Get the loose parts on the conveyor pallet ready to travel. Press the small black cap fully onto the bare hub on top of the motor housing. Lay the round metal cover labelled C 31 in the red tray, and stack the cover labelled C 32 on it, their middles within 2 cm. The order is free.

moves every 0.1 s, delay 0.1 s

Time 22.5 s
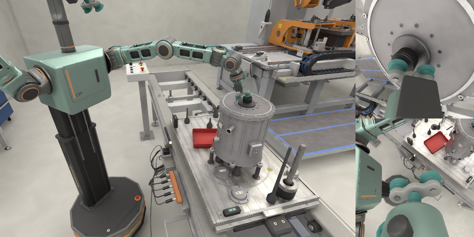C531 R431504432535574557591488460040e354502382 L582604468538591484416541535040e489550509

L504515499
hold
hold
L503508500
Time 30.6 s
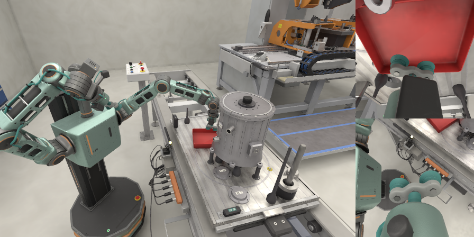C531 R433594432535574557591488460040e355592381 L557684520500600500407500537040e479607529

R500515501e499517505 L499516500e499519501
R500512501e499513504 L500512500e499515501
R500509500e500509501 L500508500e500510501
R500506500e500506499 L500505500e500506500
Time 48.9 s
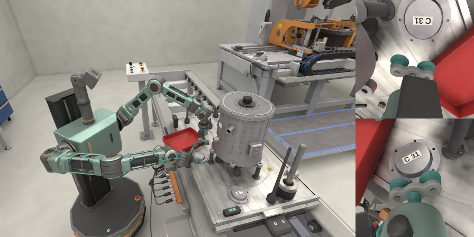C531 R525699464543563565583500445040e428655410 L540691491500598481417511554040e470608527

R501500501 L503524497507500504500
R501501501 L501535499
R502502504 L500534500500500500500
R504504507 L499524500
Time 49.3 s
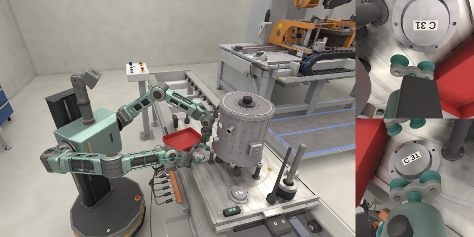C531 R525699465543563565583500445040e428656411 L542701490494599491416500555040e475615520

R505507508 L499513500
R504507507 L498505498
R504507506 L498502497
R504507505 L497501496
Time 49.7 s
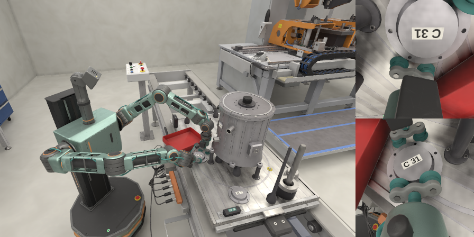C531 R527701468543563565583500445040e430658416 L541708490494599491417500555040e477618519

R504505507 L496500494
R505502508 L496500493
R504498507 L497497494
R502491504 L498490496
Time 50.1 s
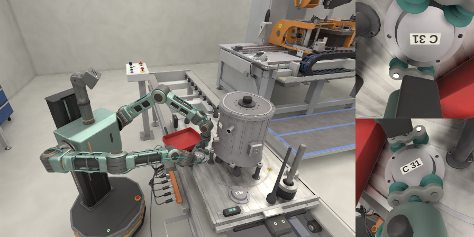C531 R529703470543563564583500445040e431659419 L540708488494599491416500555040e476618518

R501472504501500500500 L498472496
R500459504 L497458497
R499469504 L497467497
hold
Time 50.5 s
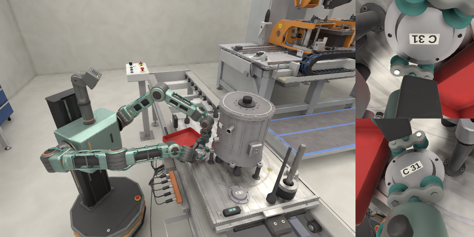C531 R530693470543563565583500444040e430654421 L540698488494599491416500555040e473613519

hold
L499499497
hold
hold
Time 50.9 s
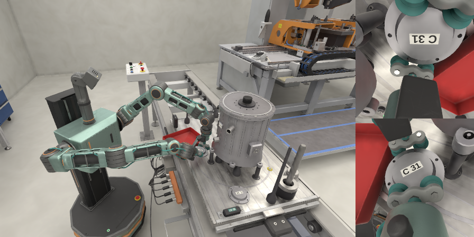C531 R530690470543563565583500444040e430652421 L541695488494599491416500555040e473613520

hold
hold
R495493516500502500500 L494492508500503500500
R490487528499503501500 L490486519500505500500
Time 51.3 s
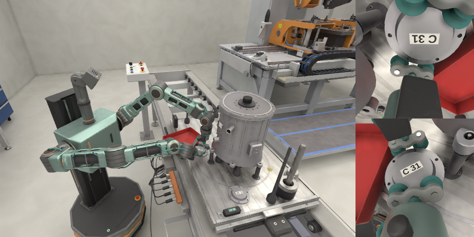C531 R529690470543563564583501444040e430651421 L540695489494599491416500555040e472611521

R487488534499504501500 L487486525499505500500
R487494536499505501500 L487492527500505501500
R487499536499505501500 L487497526500506501500
R487499536500504501500 L487499526500506501500
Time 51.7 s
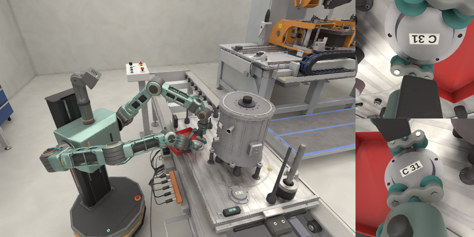C531 R525686482546565560579501439040e429648422 L536691499493599491420500560040e468607524

R486499536500504501500 L486498526500506501500e491489510
R486500537499504501500 L486498527500506500500e491489509
R487500537499504501500 L487499527501506500500e491491507
R488500534499504501500 L488499524501505501500e492493505
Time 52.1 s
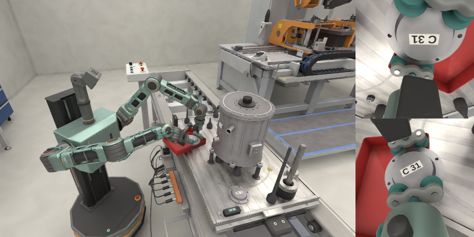C531 R519686496549567556574502433040e429645426 L532691512492599492425499566040e465602528

R492500522500503500500 L491499514500503501500
L495498503
R501500503
hold
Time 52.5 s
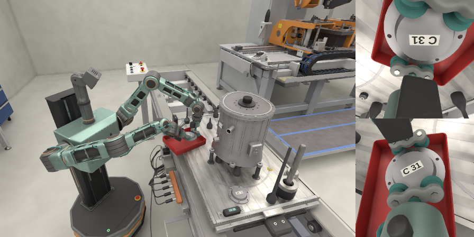C531 R515686504551568553571501430040e429644430 L529691520491599493429499570040e463601530

hold
R502509505500501500500 L499508498500501500500
R503519505 L501517497500502500500
R503521504 L501519496
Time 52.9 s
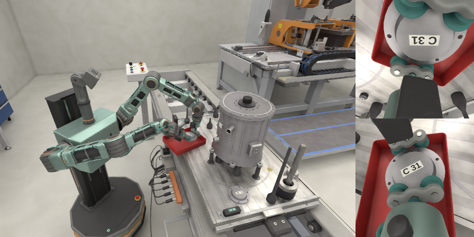C531 R516688504551568553571502429040e430646430 L529694520491599494429499571040e465602529

R502518503 L500516497
R500516503 L497514497
R500516503 L497514497
R501514503 L498512497
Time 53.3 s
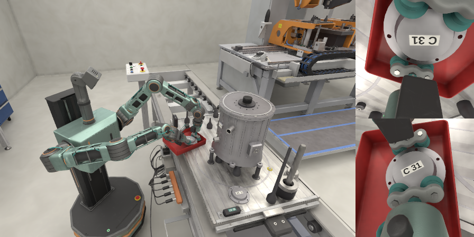C531 R516695504551568553571502429040e431649430 L530701519491599494430498571040e467605528

R501511503 L499510498
R499505502 L500505499
R497500500 L501501501
R497498498 L503500503
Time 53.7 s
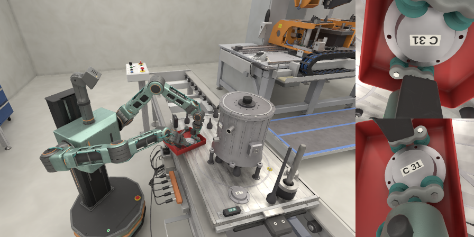C531 R516700504551568553571502429040e431652429 L530705519491599493430499571040e470607527

R497499497 L504500504
R498500498 L503500503
hold
hold
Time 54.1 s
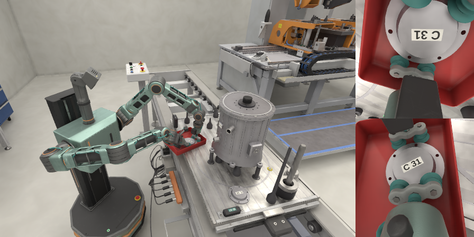C531 R515699503551568553571502429040e431651427 L532705521491599493430499571040e470607528

hold
R500493500 L500493500
R499484499 L500484500
R495470495 L500470500
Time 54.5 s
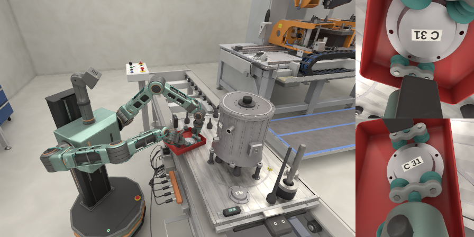C531 R515697503551568553571502429040e431651427 L532703521491599493430498571040e470607528

R489461488 L499460497499500499500
R484467475499500499500 L496462482498496495500
R480478464497499498500 L493469466496492491500
R478488457497499498500 L492477456495491489500
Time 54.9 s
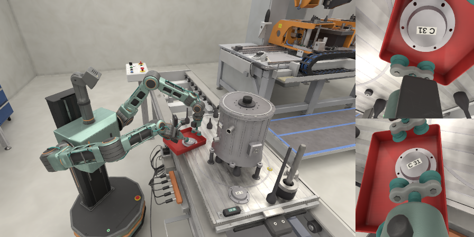C531 R509683496552568552571500429040e427642420 L531688516497600491427504568040e463601530

R477493455496498498500 L492481452495491489500
R477496455496498499500 L493483451494490489500
R477497454496498499500 L493484451493490489500
R476498454496498498500 L494486451493491489500
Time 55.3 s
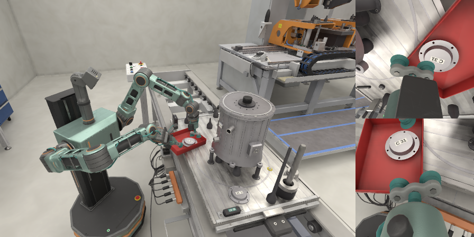C531 R499680477553569549572494431040e419637401 L527680495515597483420522556040e451594524

R476498454496498498500e474499460 L497487451492491489500
R476498454496498499500 L503490450492491489500
R477499454496498499500 L508493450491491489500e496504482
R477499454496499499500 L513496451491491490500
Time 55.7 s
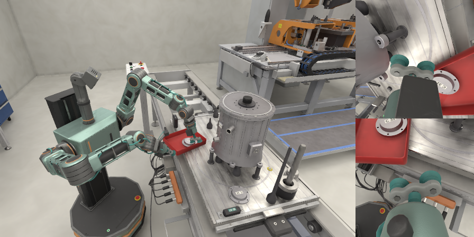C531 R488679457554570547573487433040e407635384 L527675473534591476418541541040e444592516

R477498454496499499500 L518497453491491490500
R477498454496498499500 L523500455490492489500
R477498455496498499500 L527503456490492489500
R478498458497498499500 L530505459489492489500
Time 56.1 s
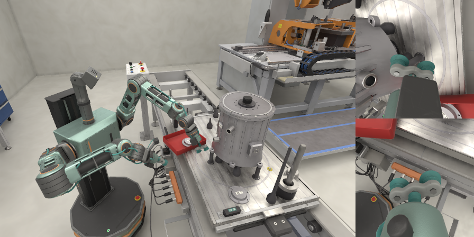C531 R478678437555571544574481436040e392635370 L535675453550581469422557524040e446597507

R480498461497498499500e468505480 L533507462489493490500
R483498466497499499500e473506484 L535508463489493490500
R486499472497499499500 L536509464489493490500
R491499483 L536510465488493489500
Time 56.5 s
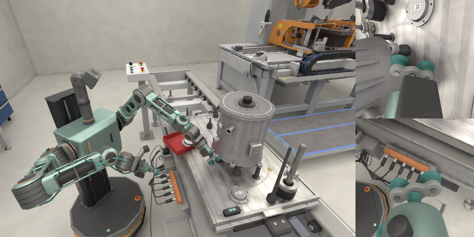C531 R469677421556572542575477438040e377636361 L549678435564568464429570505040e454609496

L536511466488494489500
L536511468488495490500
L534512470489495491500
L528515475490495492500
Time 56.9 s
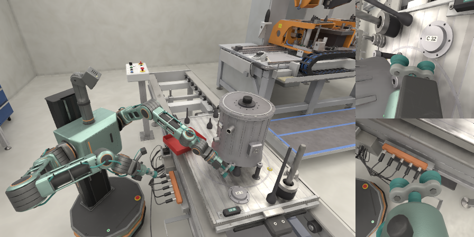C531 R467677419556572541575476439040e374637360 L564682420576551459439578486040e464627487

R500500500 L522516480491497493500
L513510489495498495500
hold
hold
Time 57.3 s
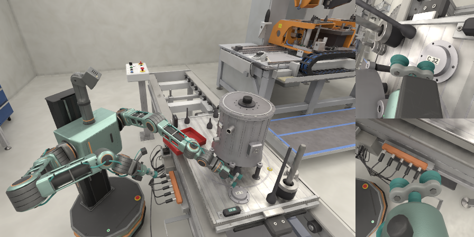C531 R468677419556572541575476439040e374637360 L572687412581541458446580475040e470645482

L500500501
L502502500
L509509495
L515515492
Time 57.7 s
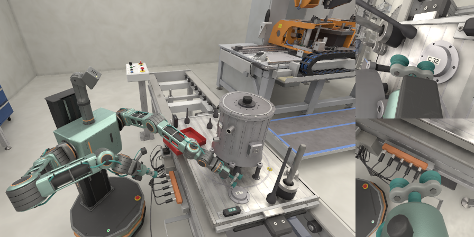C531 R467677419556572541575476439040e374637360 L573689411581541458446581475040e471649482

L511516494
L504513498
L500509500
L498509502
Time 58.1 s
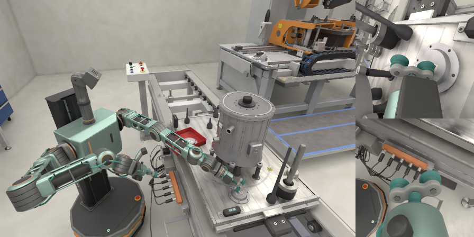C531 R468677419556572541575476439040e374637360 L576694410581541458446581475040e473659481

L491507510
L481506519500499501500
L475506526499495504500
L473508528499491508500
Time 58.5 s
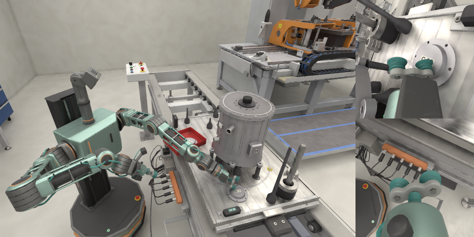C531 R467677419556572541575476439040e374637360 L571695415582541459447580473040e471648482

L473510528499488510500
L473511528499487511500e489471507
L473511528498487511500
L473512529498487511500
